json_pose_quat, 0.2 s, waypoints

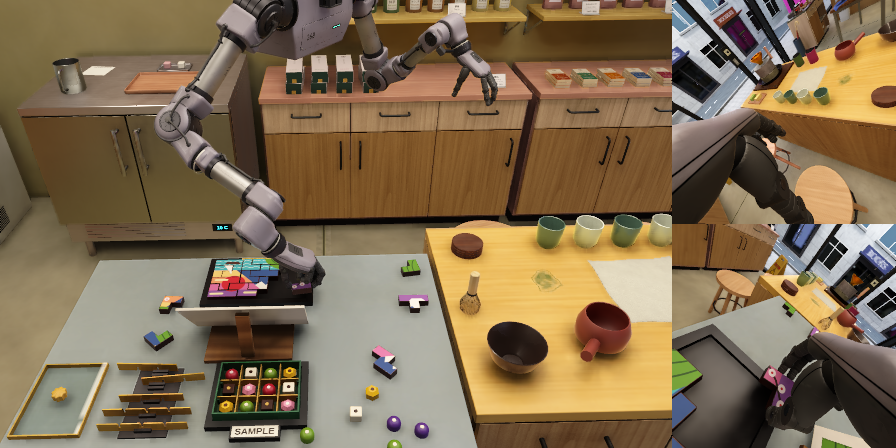R 325 -457 55, 0 0 -100, 71 70 0, 45, tips 15 17 124, 23 77 126, 5 77 125, -12 42 56, -28 39 51. L 419 321 311, 0 0 -100, -100 0 0, 96, tips 15 12 123, 26 -105 124, 5 -106 125, -16 -106 122, -40 -102 103. Base. Camera 995 -1250 953, -47 67 -57, 82 57 -1
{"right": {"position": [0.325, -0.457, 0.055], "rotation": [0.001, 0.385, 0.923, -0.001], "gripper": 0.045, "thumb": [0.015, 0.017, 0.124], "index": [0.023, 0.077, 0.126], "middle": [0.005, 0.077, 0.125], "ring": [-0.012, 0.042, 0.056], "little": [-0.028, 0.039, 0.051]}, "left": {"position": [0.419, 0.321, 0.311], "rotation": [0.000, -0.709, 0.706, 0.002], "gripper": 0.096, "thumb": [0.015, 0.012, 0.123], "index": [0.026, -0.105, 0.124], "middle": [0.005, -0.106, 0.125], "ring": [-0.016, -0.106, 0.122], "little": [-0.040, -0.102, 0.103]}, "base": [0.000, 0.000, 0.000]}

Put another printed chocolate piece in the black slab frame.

{"right": {"position": [0.312, -0.459, 0.051], "rotation": [-0.001, 0.441, 0.898, 0.000], "gripper": 0.031, "thumb": [0.016, 0.025, 0.123], "index": [0.023, 0.072, 0.125], "middle": [0.005, 0.073, 0.124], "ring": [-0.012, 0.042, 0.057], "little": [-0.027, 0.039, 0.052]}, "left": {"rotation": [0.001, -0.709, 0.706, 0.002]}}
